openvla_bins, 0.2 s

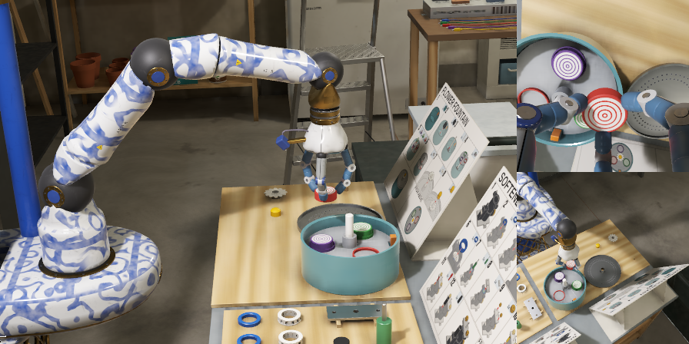R 139 35 1770, 4 92 39, 25 -38 89, 38, tips 0 -25 147, 25 14 146, -24 14 147. Base. Camera 879, -5 -92 -38

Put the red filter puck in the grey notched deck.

149 136 99 127 120 124 42 128 128 128 128 128 128 128 128 128 128 128 128
